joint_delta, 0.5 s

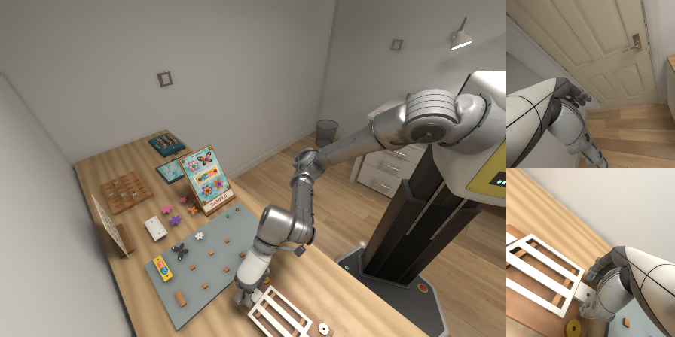R joints -20 43 12 117 26 -65 32, 421 -590 47, 3 -1 -100, 91 -41 3, 41, tips 14 22 134, 26 80 135, 7 80 135, -11 43 72. L joints 55 71 -15 121 73 -103 50, 593 356 474, 0 0 -100, -100 0 0, 104, tips 9 10 133, 25 -112 135, 7 -113 135, -11 -113 131. Torso joints 796. Base. Camera 654 -489 712, -73 -27 -63, -31 95 -4

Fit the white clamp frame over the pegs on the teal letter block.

R500492494487492514495499t500502500r500500500 B500500500
